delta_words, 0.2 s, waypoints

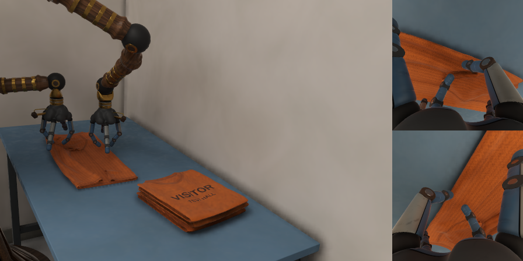R -393 638 1750, 0 100 0, -96 0 -29, 35, tips 0 -28 179, 140 0 163, 0 27 179, -146 0 158. L -608 630 1717, 0 100 1, -100 0 -8, 34, tips 0 27 179, 145 0 158, 0 -26 178, -145 0 158. Base. Camera 1489, 2 30 96, 100 -7 0

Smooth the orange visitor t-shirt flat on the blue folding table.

R left 2 away 1 ccw 6 open 1t500500500i504500497m500501500r499500500 L right 6 near 15 ccw 6 open 2t500500500i501500499m500498501r499500500 B500500500
